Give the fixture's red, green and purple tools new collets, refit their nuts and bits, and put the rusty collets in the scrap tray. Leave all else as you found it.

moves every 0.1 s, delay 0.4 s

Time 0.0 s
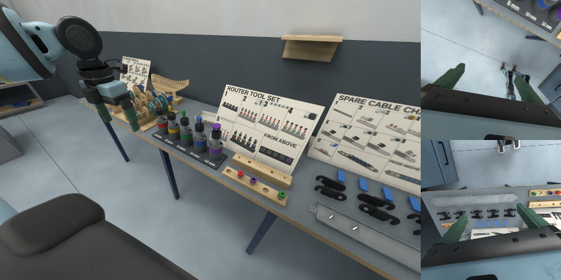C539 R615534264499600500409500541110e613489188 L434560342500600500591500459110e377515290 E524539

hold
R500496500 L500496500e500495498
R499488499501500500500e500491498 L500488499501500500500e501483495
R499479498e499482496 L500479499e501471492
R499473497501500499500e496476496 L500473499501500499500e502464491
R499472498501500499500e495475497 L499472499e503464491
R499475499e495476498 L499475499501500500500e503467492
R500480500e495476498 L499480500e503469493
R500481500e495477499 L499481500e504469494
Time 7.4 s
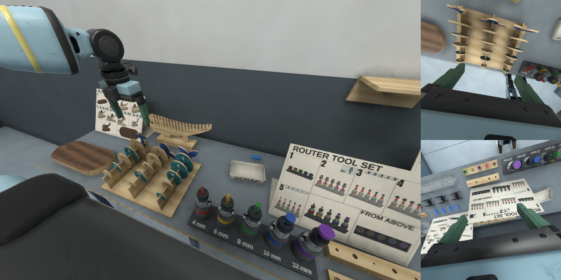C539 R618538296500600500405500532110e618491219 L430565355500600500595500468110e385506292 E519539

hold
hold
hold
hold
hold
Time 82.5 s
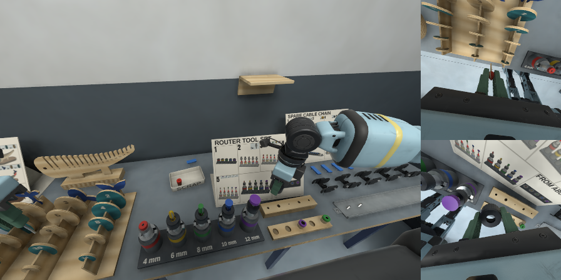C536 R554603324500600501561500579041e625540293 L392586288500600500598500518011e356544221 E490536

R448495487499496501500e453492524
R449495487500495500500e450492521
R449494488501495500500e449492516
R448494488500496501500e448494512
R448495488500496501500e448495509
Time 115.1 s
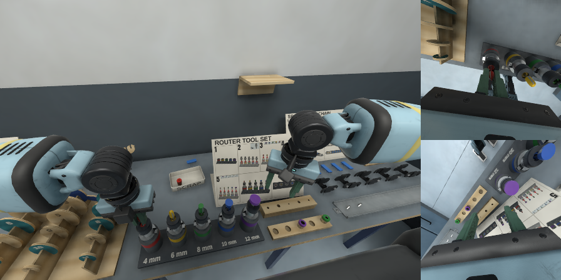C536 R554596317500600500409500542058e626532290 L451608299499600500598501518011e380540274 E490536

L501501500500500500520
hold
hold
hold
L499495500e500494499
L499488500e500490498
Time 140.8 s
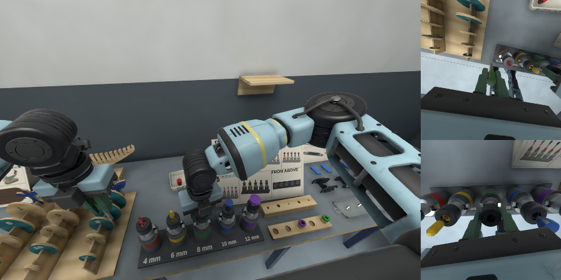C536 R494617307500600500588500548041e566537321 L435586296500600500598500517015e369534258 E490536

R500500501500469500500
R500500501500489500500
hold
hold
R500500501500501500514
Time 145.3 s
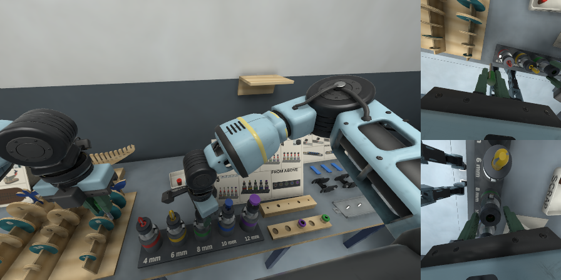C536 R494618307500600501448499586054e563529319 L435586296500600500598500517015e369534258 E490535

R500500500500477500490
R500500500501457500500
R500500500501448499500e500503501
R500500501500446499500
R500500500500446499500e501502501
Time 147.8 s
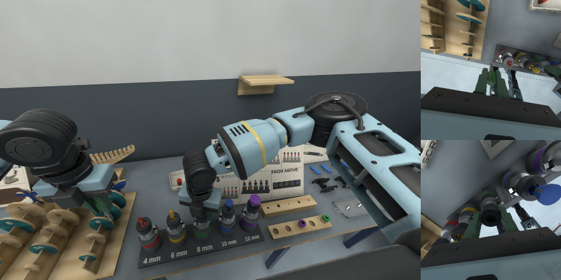C536 R494617307500600500599500488041e566537321 L435586296500600500598500517015e369534258 E490536

R500500501500446500500
R500500501500447500500
R500500501500451500500e501500500
R500497500500469500500
R500495500500489500500
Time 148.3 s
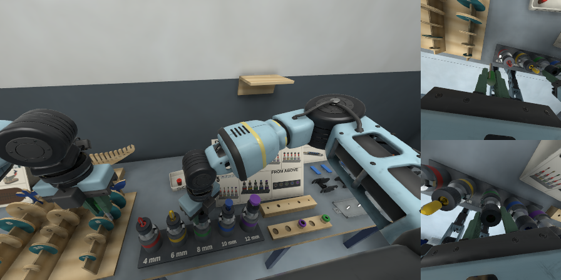C536 R494617307500600500562500579041e566538321 L435586296500600500598500517015e369534258 E490536

R500496500
R500498500
hold
hold
R500495500500507500500
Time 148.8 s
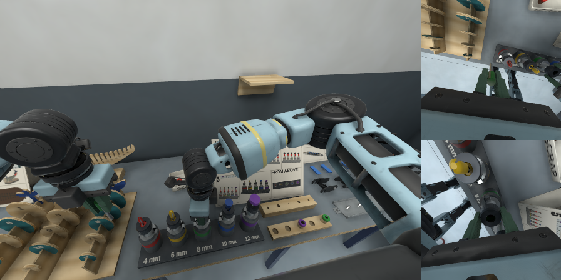C536 R494616307500600500497500600041e567538321 L435586296500600500598500517015e369534258 E490536

R500491500500514500500
R500489499500516500500
R500488499500515500500
R502481500500511500500
R506474501500507500500
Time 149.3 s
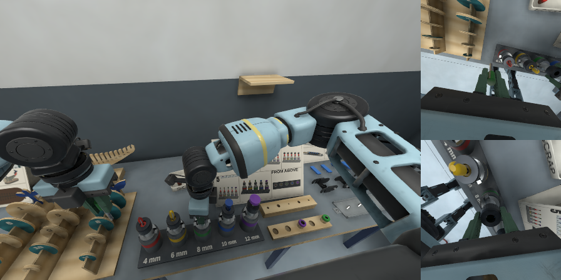C536 R494614307500600500505500600041e567537320 L435586296500600500598500517015e369534258 E490536

R517468505500507500500e522480493
R531468508500508500500e536480490
R543479511500508500500e548490488
R551494513499507500500e553501486
R553501515499507500500e554506483
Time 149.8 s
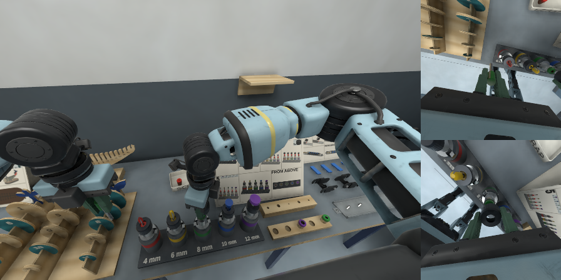C536 R496604307500600500527500596041e570532319 L435586296500600500598500517015e369534258 E490536

R553504515500507500500e551508480
R553504514500507499500e549509477
R553504513500507499500e546511474
R552504514500507500500e543512471
R552507514500507500500e539514469
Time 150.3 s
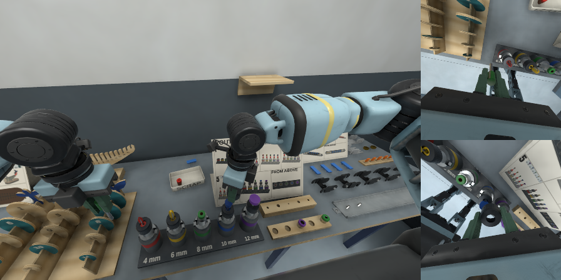C536 R521597315499600500541500591041e595528312 L435587296500600500598500517015e369534258 E490535

R549514514500507500500e533516471
R544524513500508499500e526518476
R532538509500508499500e517519485
R520546506501508500500e508517493
R509551503501508500500
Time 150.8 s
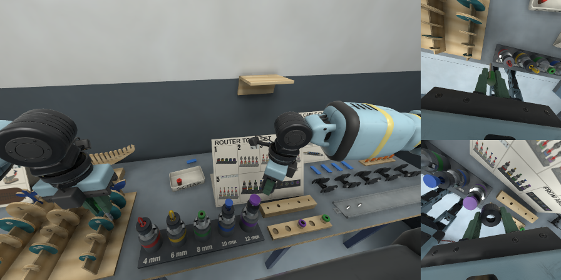C536 R550600323499600500553500585041e621535297 L435586296500600501598500517015e369534258 E490536

R502552501500507500500
R500548500500506499500
R500541500501505500500
R499528500
R500516500500501500500
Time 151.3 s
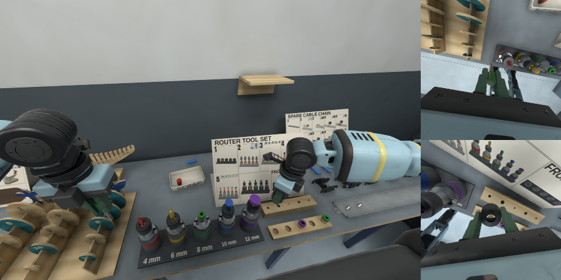C536 R563624326500600500565500576041e629545290 L435586296500600500598500517015e369534258 E490536

R500510500
R499509500e496500504
R499505500
hold
R500503500
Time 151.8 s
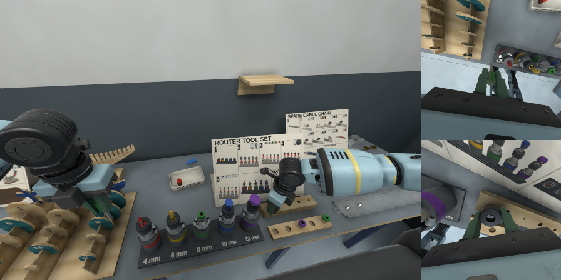C536 R563641327500600500569500572041e626552294 L435586296500600500598500517015e369534258 E490536

hold
hold
R500502500
R500501500500500500517
hold
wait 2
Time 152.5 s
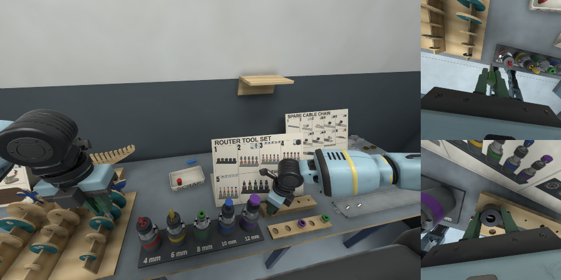C536 R563642327500600500569500572041e625552295 L435587296500600500598500517015e369534258 E490536

R499498500
R499494500
R500489500
R501485500
R500480500500500500482
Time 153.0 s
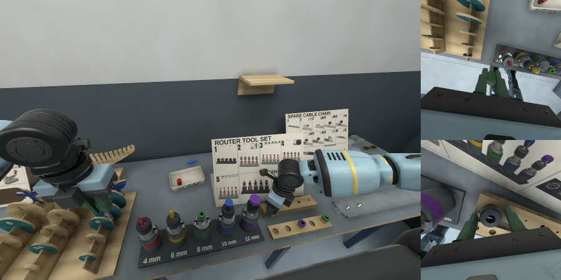C536 R563642327500600500569500572058e625552295 L435586296500600500598500517015e369534258 E490536

R499470499500501500500
R499460499500503500500
R500454500500504500500
R499452500499504500500e506483492
R494453498499504500500e501482497
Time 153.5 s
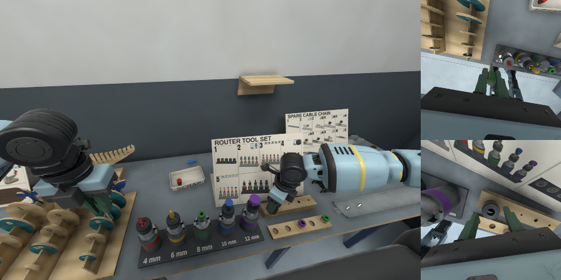C536 R563634327500600501570500572047e626550293 L435586296500600500598500517015e369534258 E490536

R486457496500504500500e495483503
R471470492500504500500e485484515
R459484489499504500500e475485525
R453492487499504500500e468487530
R451492487500503500500e464486529
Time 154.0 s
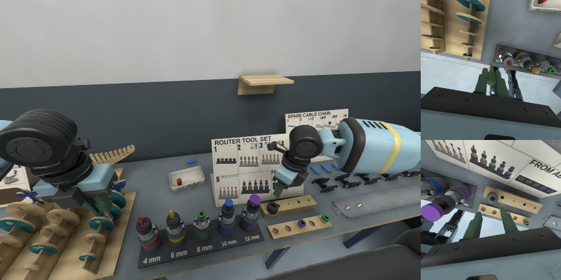C536 R561608326500600501575500566040e629542289 L435586296500600500598500517015e369534258 E490536

R452494487500503500500e461487528
R452493487500504500500e459487525
R452494487499504500500e457490524
R452492487500504501500e455489520
R453493487500504501500e454489516
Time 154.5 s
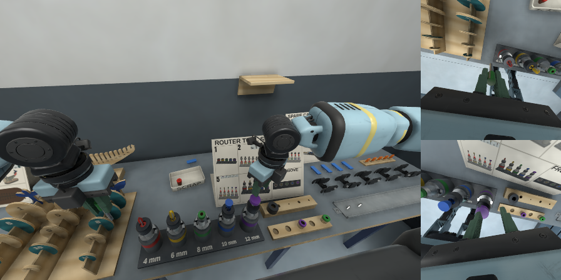C536 R538600319500600501579499561040e615534301 L435586296500600500598500517015e369534258 E490536

R453492487500503500500
R452493487500503500500
R454500488500504500500
R467517492500504501500e464505507
R482533496500504501500e478513506
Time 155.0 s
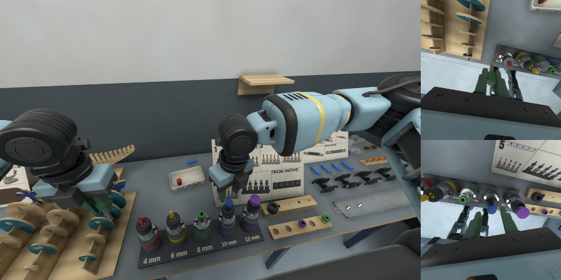C536 R511596312500600501584500555040e591527313 L435586296500600500598500517015e369534258 E490536

R494535499500504501500e488517506
R499527500
R501515499500501500500
R500503500
hold
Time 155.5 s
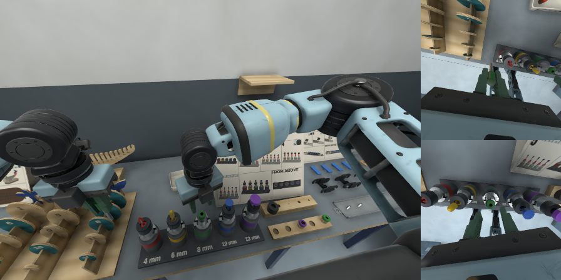C536 R493605307500600500588500548040e569528318 L435586296500600500598500517015e369534258 E490535

hold
R501507500
R501513501
R501514500
R500512500
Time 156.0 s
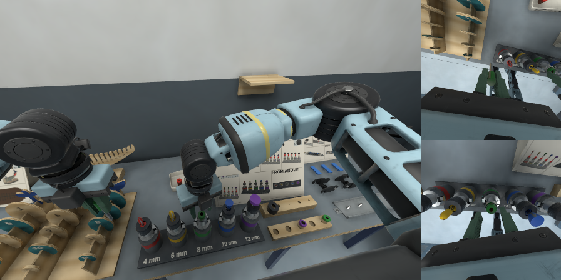C536 R493610306500600500588500547040e567532319 L435586296500600500598500517015e369534257 E490535

R500507500
hold
hold
R500500500500500500460
hold
